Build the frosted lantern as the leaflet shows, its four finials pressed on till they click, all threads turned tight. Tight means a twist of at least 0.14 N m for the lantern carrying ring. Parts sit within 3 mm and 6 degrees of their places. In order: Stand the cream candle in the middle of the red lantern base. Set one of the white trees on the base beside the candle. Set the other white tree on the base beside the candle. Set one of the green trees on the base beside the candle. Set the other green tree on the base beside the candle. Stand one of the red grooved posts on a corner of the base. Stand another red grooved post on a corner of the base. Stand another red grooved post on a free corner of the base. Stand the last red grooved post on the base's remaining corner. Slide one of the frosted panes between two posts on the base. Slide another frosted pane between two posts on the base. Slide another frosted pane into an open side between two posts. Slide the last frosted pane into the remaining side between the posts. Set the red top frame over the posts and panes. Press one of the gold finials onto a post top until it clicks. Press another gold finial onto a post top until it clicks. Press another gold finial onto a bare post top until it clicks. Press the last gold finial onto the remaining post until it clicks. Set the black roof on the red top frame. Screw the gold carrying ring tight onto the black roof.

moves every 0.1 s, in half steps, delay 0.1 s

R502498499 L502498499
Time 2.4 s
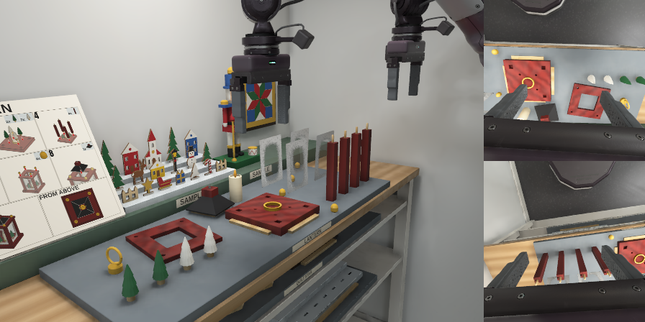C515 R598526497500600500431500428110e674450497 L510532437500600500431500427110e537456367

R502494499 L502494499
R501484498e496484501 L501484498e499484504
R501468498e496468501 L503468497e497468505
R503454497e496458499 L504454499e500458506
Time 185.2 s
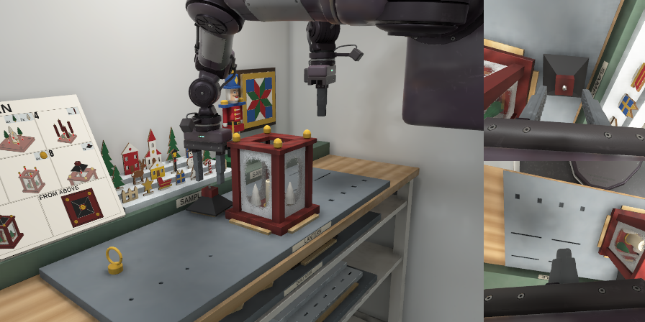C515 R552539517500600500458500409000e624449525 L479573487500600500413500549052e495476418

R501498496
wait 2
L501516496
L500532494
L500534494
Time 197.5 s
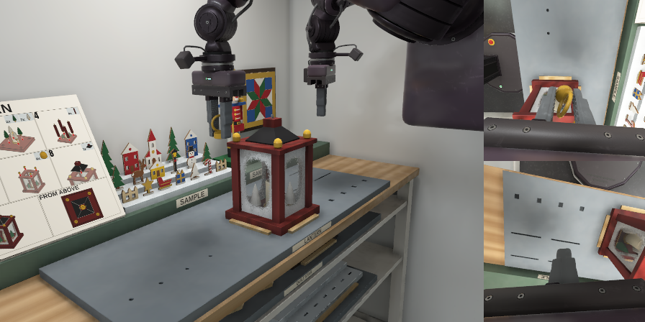C515 R552539516500600500458500409000e623449525 L493535456500600500423500564025e488446384

L576436556502464499500e545450557
L576438556502464499500e550454554
L571444554500466500500e548466554
L562462546500470500500e541480550
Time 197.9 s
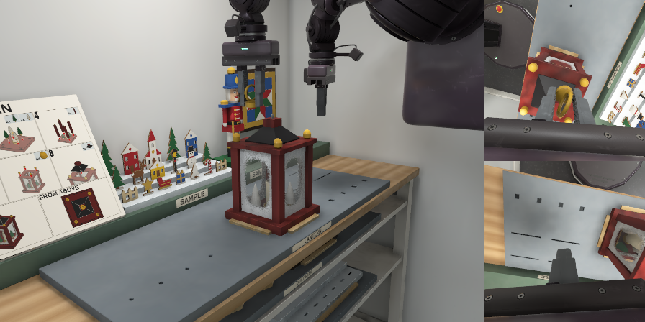C515 R552539516500600500458500409000e623449525 L509522468500600500409499541025e499435395

L551486537502474499500e536486541
L532512522502484499500e520498530
L515528508e500512521
L504522499501498498500e495512512
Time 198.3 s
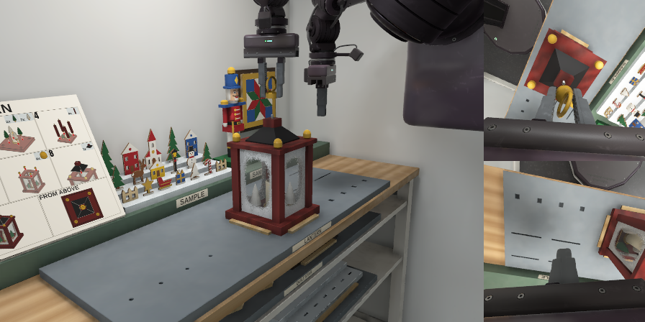C515 R552539517500600500458500409000e623449525 L517523474500600500404500529025e503434402

Le497506505
L501498496
hold
hold
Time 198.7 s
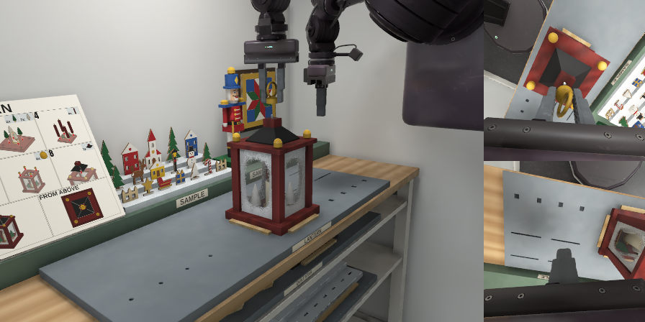C515 R552539517500600500458500409000e623449525 L517524474500600501404500529025e503435402

hold
L499500496
L496500495
hold
hold
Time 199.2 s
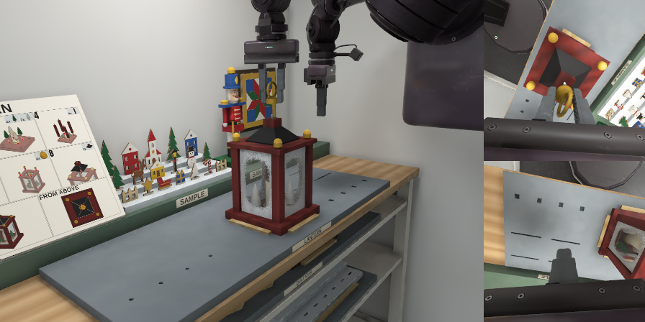C515 R552539517500600500458500409000e623449525 L517524474500600501404500529025e502435401

hold
L503510497499498502500
L501520498499494502500
L501522498500494500500
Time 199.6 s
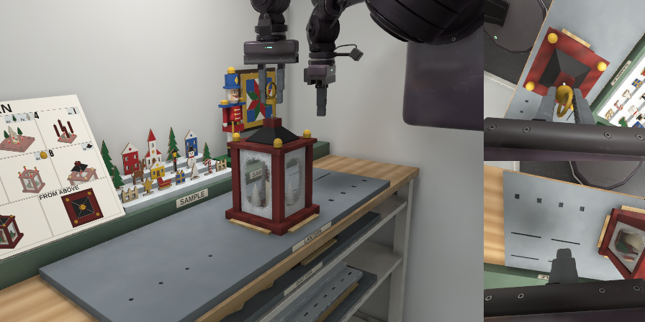C515 R552539516500600500458500409000e623449525 L517526474499600500404499527025e502436403

L499518498500496500500
L501520496
L501520496
L501512496
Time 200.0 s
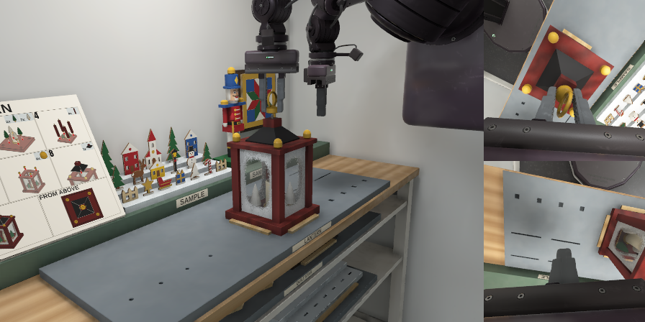C515 R552539517500600500458500409000e623449525 L517531474499600500403500525025e501438404

L501504498
hold
hold
hold
L501500496500544500500
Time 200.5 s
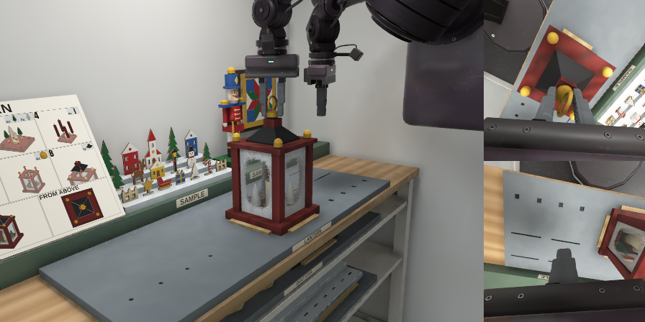C515 R552539517500600500458500409000e623449525 L517532474500600500403500525025e501439404

L501502496500590500500e517480501
L501502498500608500500
L501502498500608500500
L501502496499608498500e526478503
